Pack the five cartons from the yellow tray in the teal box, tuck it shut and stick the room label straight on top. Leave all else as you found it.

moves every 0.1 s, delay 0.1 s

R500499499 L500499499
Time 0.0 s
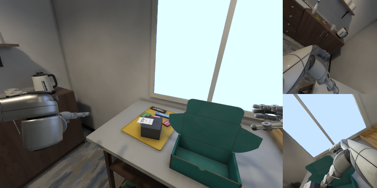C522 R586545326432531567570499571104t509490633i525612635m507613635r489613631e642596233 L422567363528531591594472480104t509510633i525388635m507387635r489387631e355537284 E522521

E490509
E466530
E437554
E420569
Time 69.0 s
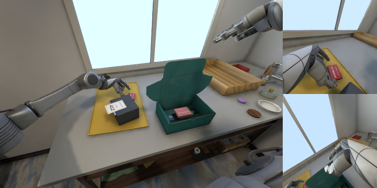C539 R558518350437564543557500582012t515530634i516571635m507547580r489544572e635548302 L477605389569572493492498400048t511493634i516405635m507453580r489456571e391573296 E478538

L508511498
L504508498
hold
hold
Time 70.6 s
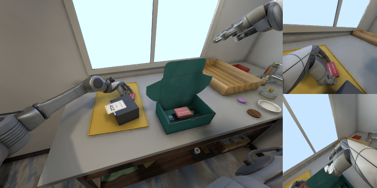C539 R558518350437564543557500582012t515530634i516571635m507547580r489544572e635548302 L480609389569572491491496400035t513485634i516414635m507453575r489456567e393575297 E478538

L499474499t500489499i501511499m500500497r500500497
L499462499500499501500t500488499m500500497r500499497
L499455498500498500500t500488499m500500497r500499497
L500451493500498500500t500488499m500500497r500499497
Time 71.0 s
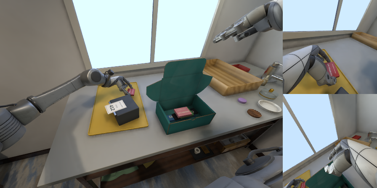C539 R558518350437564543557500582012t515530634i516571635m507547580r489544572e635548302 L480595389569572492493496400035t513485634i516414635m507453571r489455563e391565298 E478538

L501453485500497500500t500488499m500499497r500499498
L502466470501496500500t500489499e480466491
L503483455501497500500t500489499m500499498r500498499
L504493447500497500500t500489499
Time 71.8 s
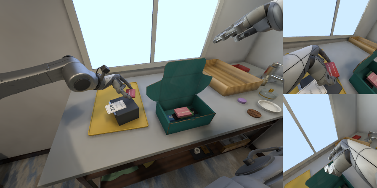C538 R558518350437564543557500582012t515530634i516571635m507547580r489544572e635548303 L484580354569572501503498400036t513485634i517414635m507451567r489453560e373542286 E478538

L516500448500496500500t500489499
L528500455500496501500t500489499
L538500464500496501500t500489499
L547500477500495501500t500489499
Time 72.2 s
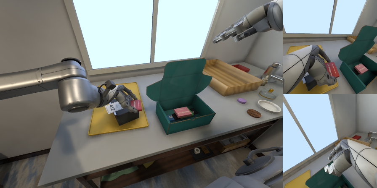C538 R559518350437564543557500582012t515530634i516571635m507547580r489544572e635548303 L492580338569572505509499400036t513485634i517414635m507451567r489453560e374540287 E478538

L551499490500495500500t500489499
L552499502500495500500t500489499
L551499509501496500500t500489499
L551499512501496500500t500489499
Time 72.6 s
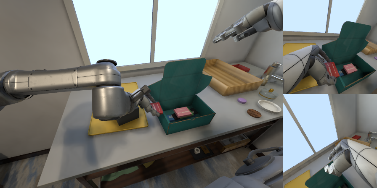C539 R558518350437564543557500582012t515530634i516571635m507547580r489544572e634548302 L516580336568572511517499401036t513485634i517414635m507451567r489453560e400541304 E478538

L551499514501496500500t500489499
L551499515501496500500t500489499
L549500514501496500500t500489499
L545506513501496500500t500489499
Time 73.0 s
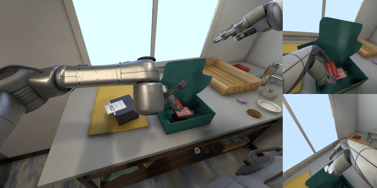C539 R558518350437564544557500582012t515530634i516571635m507547580r489544572e634548302 L538580343567573515523499403036t513485634i517414635m507451567r489453560e424540311 E478538

L537515513501496500500t499489499
L521526510t499489499
L506533506501499499500t499489499
L498529503t499488499
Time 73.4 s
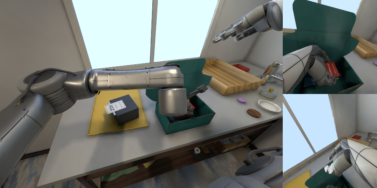C539 R558518350437564543557500582012t515530634i516571635m507547580r489544572e634548302 L548591347566573518526500403036t513485634i517414635m507451567r489453560e435546312 E478538

L498520500t499488499
L499510499t499489499
Lt499489499
Lt499489499
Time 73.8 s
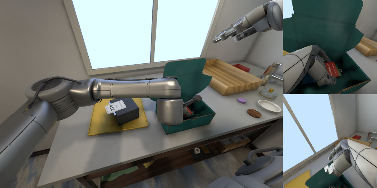C539 R558518350437564543557500582012t515530634i516571635m507547580r489544572e634548302 L548596348567572518526500403036t513485634i517414635m507451567r489453560e435550312 E478538

Lt499489499
Lt500491499i501508499
Lt500497500i500503500
Lt500501500i500499500
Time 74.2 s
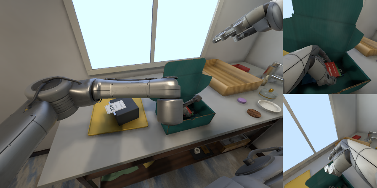C539 R558518350437564543557500582012t515530634i516571635m507547580r489544572e634548302 L548596348567572518526500403036t513485634i517414635m507451567r489453560e435550312 E478538

hold
Lt500501500i500499500
Lt500501500
Lt500503500i500497500
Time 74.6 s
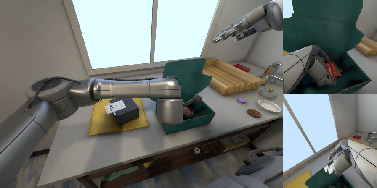C539 R558518350437564543557500582012t515530634i516571635m507547580r489544572e634548302 L548596348567572518526500403039t512487634i517412636m507451567r489453560e435550312 E478538

Lt499507500i500493500m500501504r500501503
Lt499506500m500501506r500503506
Lt500503500m500500507r500503507
L500498498m500500507r500502507
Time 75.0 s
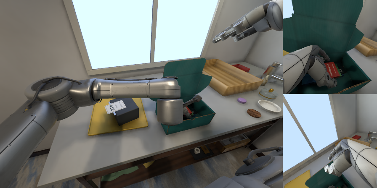C539 R558518350437564543557500582012t515530634i516571635m507547580r489544572e634548302 L548596348567572518526500403048t511493634i516406636m507452573r489456566e435550312 E478538

L500490498m500500506r500501505
L500481498m500501505
L500472497r500500502
L500467496
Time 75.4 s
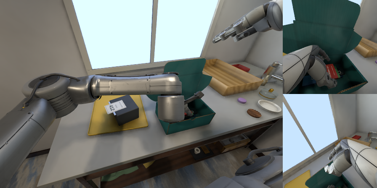C539 R558518350437564543557500582012t515530634i516571635m507547580r489544572e634548302 L549590347567572518526500403047t511493634i516405636m507453580r489457571e435545312 E478538

L500470496
L500478497
L500488498
hold
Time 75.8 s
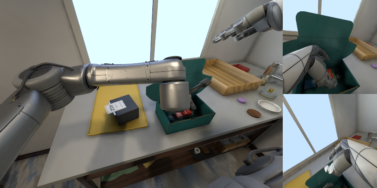C538 R558518350437564543557500582012t515530634i516571635m507547580r489544572e634548302 L549580346567572518526500403047t511493634i516405636m507453580r489457571e435540312 E478538

hold
hold
B498498499
B494492496
B487484491
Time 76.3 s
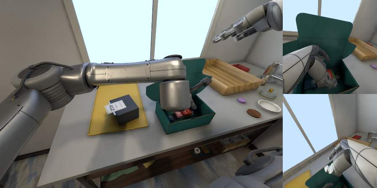C539 R558518350437564543557500582012t515530634i516571635m507547580r489544572e635548302 L549580346567572518526500403047t511493634i516405636m507453580r489457571e436540312 E478538

B480476485
L503499497 B474468480
B468461476
B464456474
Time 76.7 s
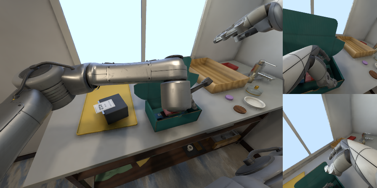C539 R559518350437564544557500582012t515530634i516571635m507547580r489544572e639548300 L550580346567572518526500403047t511493634i516405636m507453580r489457571e440539312 E478538

B460453471
B458450469
B456448468
B456448468
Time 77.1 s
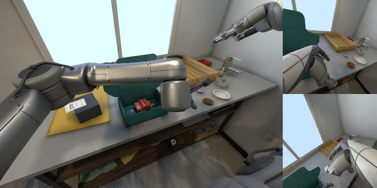C539 R558518350437564543557500582012t515530634i516571635m507547580r489544572e639548300 L549580346567572518526500403047t511493634i516405636m507453580r489457571e440540312 E478538

B457450468
B461453470
B464457473
B469462477
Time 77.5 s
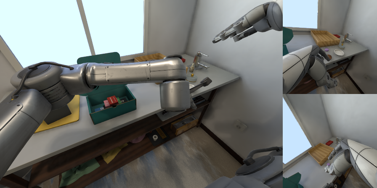C538 R558518350437564543557500582012t515530634i516571635m507547580r489544572e637547301 L548580346567572518526500403047t511493634i516405636m507453580r489457571e438540312 E478538

B474469481
B480476485
B487484490
B494492496
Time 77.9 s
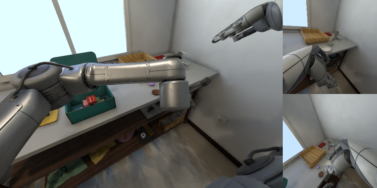C538 R557518350437564543557500582012t515530634i516571635m507547580r489544572e634547302 L548580346567572518526500403047t511493634i516405636m507453580r489457571e435540312 E478538

hold
hold
hold
hold
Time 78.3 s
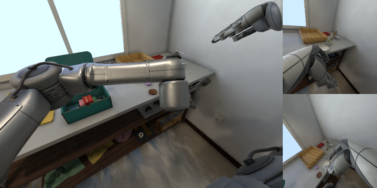C539 R558518350437565543557500582012t515530634i516571635m507547580r489544572e635547302 L549580346567572518526500403047t511493634i516405636m507453580r489457571e436540312 E478538

hold
hold
hold
hold
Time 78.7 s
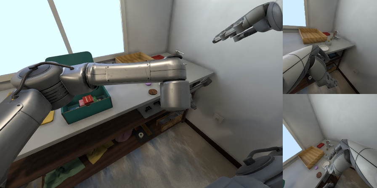C539 R558518350437564543557500582012t515530634i516571635m507547580r489544572e634548302 L549580346567572518526500403047t511493634i516405636m507453580r489457571e435540312 E478538

R500503498e500507500 L500503498e501505500
R500510498e500514500 L500510498e502512500
R500518499e500521500 L500518499e501520500
R499523499e500526501 L499524500e501524500
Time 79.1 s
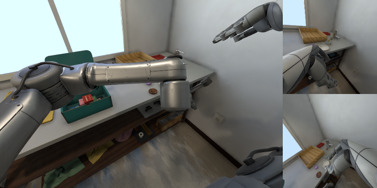C538 R558518350437564543557500582012t515530634i516571635m507547580r489544572e634549303 L549580346567572518526500403047t511493634i516405636m507453580r489457571e435541312 E478538

R499526499e500530501 L499526499e501526500
R499526498e500529501 L499525498e501526500
R499522498e500525500 L500521498e501524500
R499514498e500517499 L500515499e501519500
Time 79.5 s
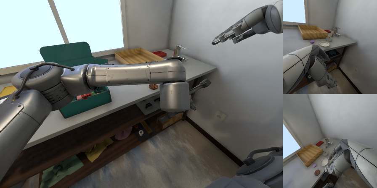C539 R558520350437564544557500582012t515530634i516571635m507547580r489544572e634550303 L549582346567572518526500403047t511493634i516405636m507453580r489457571e435541312 E478538

Le501511500
hold
R499499498
hold
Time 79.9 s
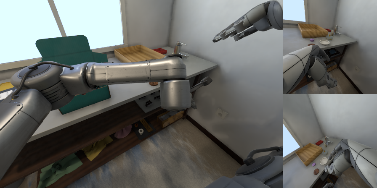C539 R558518350437564543557500582012t515530634i516571635m507547580r489544572e634547302 L549580346567572518526500403047t511493634i516405636m507453580r489457571e435540312 E478538

hold
R500505502500496500500i500499500e502512497 L487492497t500501500i500501500
R499511505499492501500e504521494 L474483496501499499500t501497500i500505500
R498518508499489501500e502532497 L462476496t501494500i500508500
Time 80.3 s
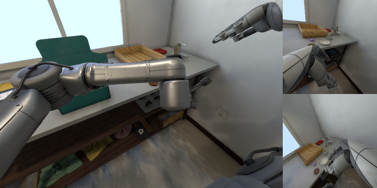C539 R558520351435564541554500584012t515530634i516571635m507547580r489544572e635551301 L545578346567572518526500404047t511493634i516406636m507453580r489457571e430538312 E478538

R497523511500486502500e498542500 L456472495500499499500t502491500i500510500
R494526515500484503500 L453470495500498499500t502491500i500511500
R490526517500484504500 L452470495500498499500t502491500i500511500
R484526519500485504500 L452470494500499499500t501492500i500511500
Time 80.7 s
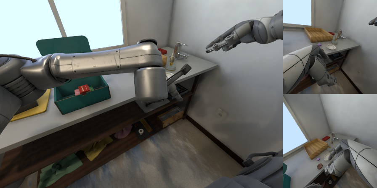C539 R556530356426562525534503594012t515530634i516570635m507547580r489544572e633569302 L527567344568571521529500404031t513483634i516418636m507453580r489457571e411532307 E478538

R478525519501485504500 L452469494501499498500t501493500i500505500
R471523519501485505500 L452469494501498498500t501492500i499506500
R466521519501486505500 L453470494t500498500i500502500
R462518517501487504500 L453470495500499499500t500497499i501508499m500500499r500500499
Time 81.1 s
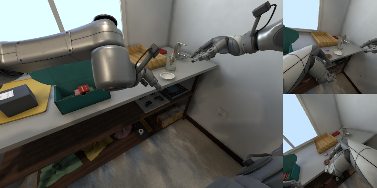C539 R545541364418557508512504599012t515530634i516570635m507547580r489544572e628580307 L507554342569569523531501405018t514474634i516427636m507453580r489457571e392527298 E478538

R458515514501488503500e479513524 L452470495500499499500t500499500i500502500m499500500r499500500
R456512511501489502500e478508526 L452470494500498499500t501496500r499500500
R455510508500489501500e477505527 L452469494500498499500m500500501r500500501
R455507506500490500500e476503528 L453469495501499498500i500503499r501500500
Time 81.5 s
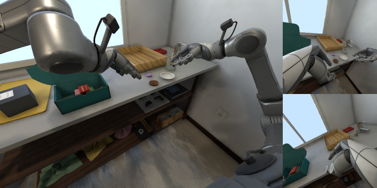C539 R527548370416554493494503600012t515530634i516570635m507547580r489544572e619584317 L487541341569567525534501406014t515472634i516430636m506453580r489457571e376523284 E478538

R454506504501490499500e473502529 L453470495501499498500t500498500i500500499
R454506501501491499500 L452471495501498499500t500499500i500499500
R454505499501491498500 L453470494500498499500
R454504497501491497500 L453471495500499498500
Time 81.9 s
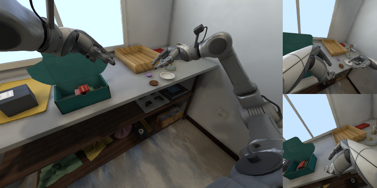C539 R508551371419555481479503598012t515530634i516570635m507547580r489544572e608584329 L467528339570566528536501407012t515470634i517430635m507453580r490457571e363522268 E478538

R453504496502492497500 L452472496501499498500
R453504494502492496500e464497526 L450475499501498498500
R454504492502492495500e463496525 L449479502501497498500
R454505491503493494500e462493524 L448485507501497498500
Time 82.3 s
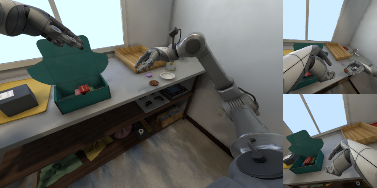C539 R489554369425560471466503594012t515530634i516570635m507547580r489544572e593582340 L446517339571564530539501408012t515470634i517429636m507453580r490457571e355525254 E478538

R455506490503493493500e462492522 L447490511501497497500
R455507488504493492500e459488521 L448496516501497497500
R456509487505493491500e459487519 L449501519502497497500
R457510488506494490500e459486517 L451506522502496497500
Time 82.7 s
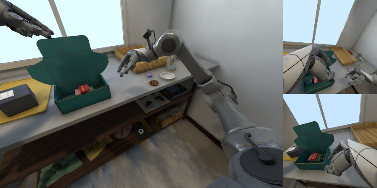C539 R469558365436570467456502590012t515530634i516570635m507547580r489544572e577577349 L424514345572560534542500409012t515470634i517429636m507453580r490457571e350531247 E478538

R458511489507495488500e458485515 L453509524502495497500
R463512490508496487500 L455512525502496497500
R468513493509497487500 L455513525502496497500
R473515495509498488500 L456514526501495497500
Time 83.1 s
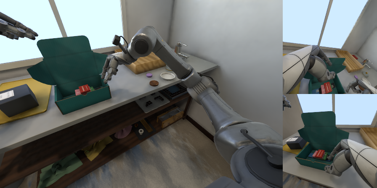C539 R453564361453583471450502586012t515530634i516570635m507547580r489544572e560570354 L403518355573556539547500412012t515470634i517429636m507453580r490457571e349539246 E478538

R477517495508499489500 L462514526501495497500
R483520494506499493500 L482516524501497498500
R488521494503499497500 L503516520
R493519496 L516514515501499500500
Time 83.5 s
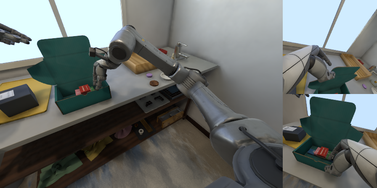C539 R444573359465591478448500585012t515530634i516570635m507547580r489544572e552568356 L390525366573553543551499414012t515470634i517429636m507453580r490457571e351544250 E478538

R495515496 L518511510
R497508496 L512506505
hold
hold
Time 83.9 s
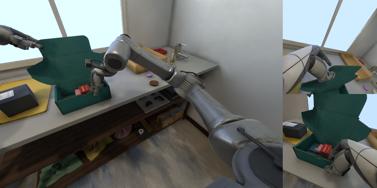C539 R442578357465591478448500585012t515530634i516570635m507547580r489544572e551570355 L395530370573553544552500414012t515470634i517429636m507453580r490457571e351545253 E478538

hold
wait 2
R502499501 L502499499
L503498499
R502500501
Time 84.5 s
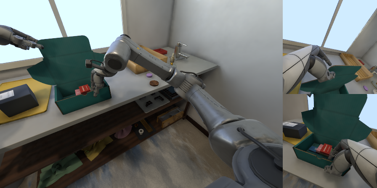C539 R442578358465591478448500585012t515530634i516570635m507547580r489544572e551570355 L395529370573553544552500414012t515470634i517429636m507453580r490457571e351545253 E478538

L502499500
hold
hold
Rt501503500i500498500 Lt500497500i500503500
Rt501505500i500496500 L502499498t501495500i500505500
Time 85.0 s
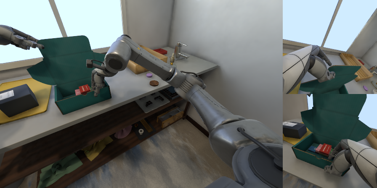C539 R442579358465591478448500585012t515530634i516570635m507547580r489544572e551570355 L396529370573553544552500414012t515470634i517429636m507453580r490457571e351545253 E478538

Rt501505500i500496500 Li500505500
Rt501504500i501495500 L502499498500499500500t501496500i501506500
R502499500t501504500i501495500 Lt501496500i501506500
Rt501504500i501495500 Li501506500
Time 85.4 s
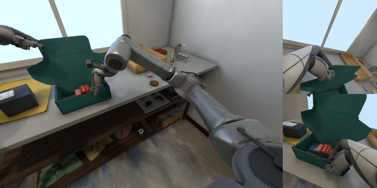C539 R442579358465591478448500585005t516536634i517566635m507547580r489544572e551570355 L396529370573553544552500415004t516465634i517435636m507453580r490457571e351545252 E478538

Rt501504500i500495500 L501499498t500496500i500506500
R501499500500499500500t501504500i500495500 L502499498501500501500t500496500i500506500
Rt500504500i500495500 L502499497504500503500t501496500
Rt501504500i501495500 L503499497508500505500t501496500
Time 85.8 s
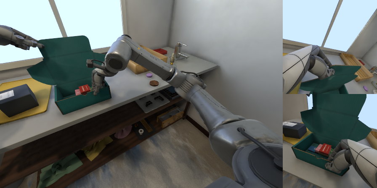C539 R442579359465591478447500585000t517540634i517559636m507547580r489544572e552570355 L396529370572553545553502415000t517460634i518442636m507453580r490457571e351545251 E478538

Rt500507497i501493497m500500499r500500499 L503499496512500507500t500495498i501507497
Rt502518492i504482491m500500497r500500497 L504499495514500509500t501484494i503519492m500500497r500500497
Rt503528486i505473484m500500496 L504500495516500510500t503474488i506529486
Rt503528487i503473485r500500497 L504500495516500510500t503471486i506531484m500500496r500500497
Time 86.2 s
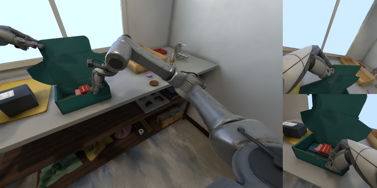C539 R442579359466591478447500585000t517543634i524556635m507547579r489544570e552570355 L397529369566552555551523417000t517458634i518444635m507453579r490457570e349548246 E478538

Rt503528487m500500497r500500497 L505501495516500509500t503472487m500500497r500500497
Rt504528487m500500497r500500497 L505501494516500509500t503472487m500500497r500500497
Rt504528487m500500497r500500497 L505502493516500510500t503473487m500500497r500500497
Rt504528487m500500497r500501497 L506503492516500510500t503473487m500500497r500500497
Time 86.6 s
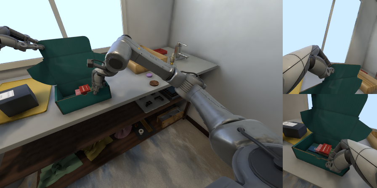C539 R442579359465591478447500585000t517543634i518555634m507547574r489544566e552570355 L398530367558546567547548426000t517457633i518444636m507453575r490457566e347553241 E478538

Rt504528487m500500497r500501497 L507504491516500510500t503473487m500500497r500499497
Rt504528487i505475487m500500497r500501497 L507506491516501510500t503473487m500500497r500499497
Rt504528487m500500497r500501497 L508509490516501510500t503474487m500500497
Rt504528487m500500497 L509513488515500510500t502474488m500500497r499499498
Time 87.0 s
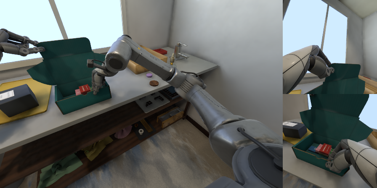C538 R442579359465591478447500585000t517543634i518556634m507547571r489545562e552570355 L400531364553537576537571440000t518456633i518443636m507453571r490456562e346562237 E478538

Rt504528487m500501498r500501499 L510517486515499510500t502475488m500499498
Rt504528487i505474486m500501498r500501499 L509521486514499509500t502475489m500499498r500498499
Rt504528487 L506525490512500508500t502476489m500498499
Rt504528487 L503526496510500507500t502476489i506533483m500499499
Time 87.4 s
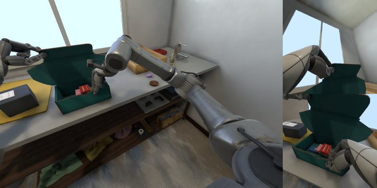C538 R442579359465591478447500585000t517543633i518556635m507548568r489546560e551571355 L404536358548526584527587458000t518455633i518443636m507452568r489454560e349579234 E478538

Rt504528487 L497524506509500506500t502475488
Rt504528487 L492522514509500506500t503473487
Rt504528487 L490520517508500505500t503472487
Rt504528487 L491517515506500504500t503470486i505530484
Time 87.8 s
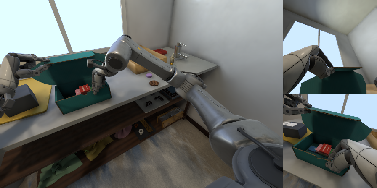C538 R442578359465591478447500585000t517543633i519556635m507548568r489546560e552570355 L402544361546518587518594471000t517459634i519445635m507451568r489453560e352587235 E478538

Rt504528487 L497506506500499501500t503471486
Rt504528487 L503495496493499497500t503470486
Rt504528487 L506486491489500494500t503470486
Rt504528487 L506481491488500493500t504470486i505529484e495488500
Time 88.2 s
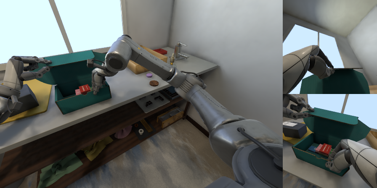C538 R442579359465591478447500585000t517543634i519556635m507548568r489546560e552570355 L402545361546518587518594471000t517459634i519446635m507451568r489453560e351585235 E478538

Rt505528487 L505480493489499494500t504469486e496488503
Rt505528487 L503482495491500495500t504469486i505528485e497488504
Rt505528487 L502488497495500497500t504469485e498490503
Rt505528487 Lt504470486e499495502
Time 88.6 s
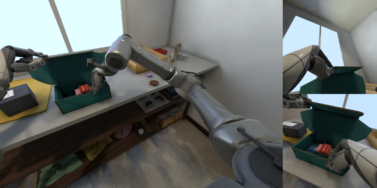C539 R442578359465591478447500585000t517543634i519556635m507548568r489546560e552570355 L403537358548526584526587458000t517459634i518446635m507451568r489453560e350580235 E478538

Rt505528487 L502499499499500500500t504470486
Rt505528487 Lt504470486
Rt505528487 Lt504470486
Rt503522491i503480491 Lt503477491i504522490
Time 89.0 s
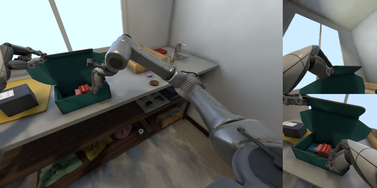C539 R442578359465591478447500585000t517543634i519556635m507548568r489546560e552570355 L403537358548527584526587457000t517458634i518446635m507451568r489453560e350580235 E478538

Rt501508497i501493497 Lt501492497i501508497
Rt500499500i499500500 Lt500501500i500500499
Ri499500500 Li500500499
Rt500499500i500501500 Lt500501500i500500499
